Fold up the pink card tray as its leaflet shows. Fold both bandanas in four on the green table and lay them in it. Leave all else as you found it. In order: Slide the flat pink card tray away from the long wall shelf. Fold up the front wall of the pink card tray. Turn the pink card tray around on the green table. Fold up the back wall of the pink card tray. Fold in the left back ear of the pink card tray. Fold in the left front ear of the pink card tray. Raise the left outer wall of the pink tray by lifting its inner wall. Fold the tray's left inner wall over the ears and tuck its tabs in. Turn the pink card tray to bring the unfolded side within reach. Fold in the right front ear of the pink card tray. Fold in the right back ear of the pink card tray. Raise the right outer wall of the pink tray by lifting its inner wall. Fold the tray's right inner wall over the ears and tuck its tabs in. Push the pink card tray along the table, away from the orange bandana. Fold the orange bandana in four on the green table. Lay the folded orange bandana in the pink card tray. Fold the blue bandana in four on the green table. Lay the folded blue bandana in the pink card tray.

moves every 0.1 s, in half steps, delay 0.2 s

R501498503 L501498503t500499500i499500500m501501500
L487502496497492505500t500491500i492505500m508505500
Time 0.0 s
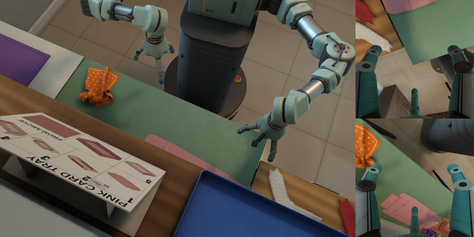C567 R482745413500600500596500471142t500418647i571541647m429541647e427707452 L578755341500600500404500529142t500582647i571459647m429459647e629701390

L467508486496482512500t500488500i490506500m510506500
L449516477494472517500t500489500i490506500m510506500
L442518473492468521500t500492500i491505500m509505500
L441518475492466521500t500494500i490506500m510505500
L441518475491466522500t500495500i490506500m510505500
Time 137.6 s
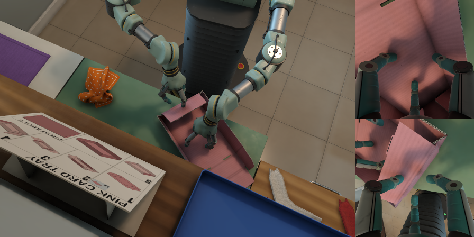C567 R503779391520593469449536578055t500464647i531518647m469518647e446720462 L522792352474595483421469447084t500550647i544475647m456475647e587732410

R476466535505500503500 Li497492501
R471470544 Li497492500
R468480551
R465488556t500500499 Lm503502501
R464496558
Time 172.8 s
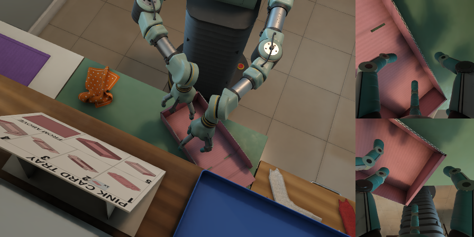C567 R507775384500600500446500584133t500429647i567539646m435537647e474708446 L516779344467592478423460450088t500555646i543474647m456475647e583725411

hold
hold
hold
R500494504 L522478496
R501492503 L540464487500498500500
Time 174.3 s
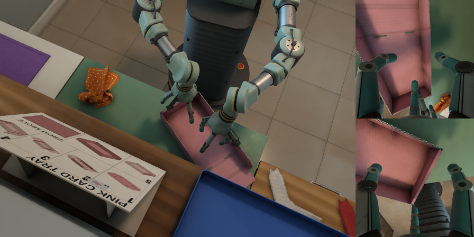C567 R508773383501600499462501593142t500418647i571541647m429541646e474708446 L533768343472593475453464419088t500556647i543474647m456475647e599718408

R512500495499526497500 L573494510512460504500
R512498495498526499500 L573494510513458504500
R513498493498526499500 L573494510513458504500
R513498493498528499500 L573494510513458504500
R513500491498528499500 L572494509512460504500
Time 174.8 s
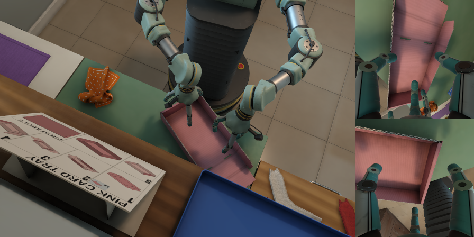C567 R510774381502600498483502599142t500418647i571541647m429541646e476709445 L549768344476594476483472406088t500556647i543474647m456475647e615718407

R515498492498528499500 L570494508512460504500
R515498492498528499500 L563494507512460504500
R515498492499526497500 L559494507513458504500
R513500491499526497500 L550496507513458504500
R513500491498528499500 L544496506512458504500
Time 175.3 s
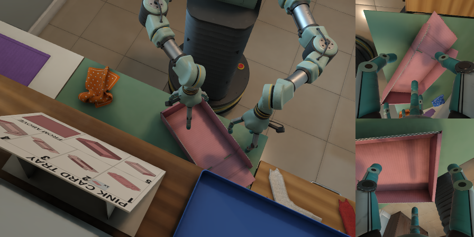C567 R514774379502600497505503600142t500418647i571541647m429541646e480710444 L566767346480596478515481403088t500556647i543474647m456475647e627718409

R515500492498528499500 L533496505512460504500
R515500492498528499500 L524494505512460504500
R513500491498526499500 L515496505513458504500
R515498492498526499500 L507496504511458505500
R515498492498526499500 L501496503511458505500
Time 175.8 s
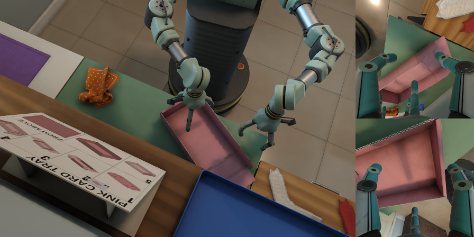C567 R518774376502600495527504596142t500418647i571541647m429541646e485712442 L575767347483597482547491412088t500556647i543474647m456475647e632717410

R515498492499528497500 L499496502512458504500
R515498492499528497500 L498496504513460504500
R513498493498528499500 L498498504512460504500
R512500495498526499500 L498498504512460504500
R512500495498526499500 L498498504512458504500
